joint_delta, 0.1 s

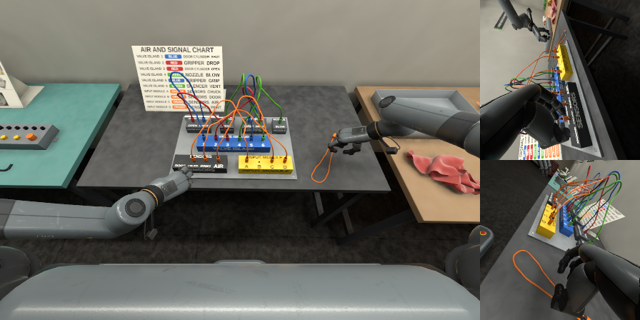R joints 57 69 -85 64 144 -51 -90, 563 -403 88, 0 0 -100, 37 93 0, 9, tips 17 28 107, 26 64 109, 6 44 75, -13 40 67. L joints 50 87 -113 129 -52 -42 73, 408 210 137, 62 28 -73, -45 89 -5, 25, tips 17 -26 123, 25 -67 125, 6 -67 125, -14 -68 121. Torso joints 774. Base. Head 0 57. Camera 120 0 715, 54 0 -84, 0 -100 0

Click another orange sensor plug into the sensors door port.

R488482507479498501491499t500500501i500500500m500500500r500500500 L500500500500501500500500t500500500i500500500m500499500r500501500 B500500500
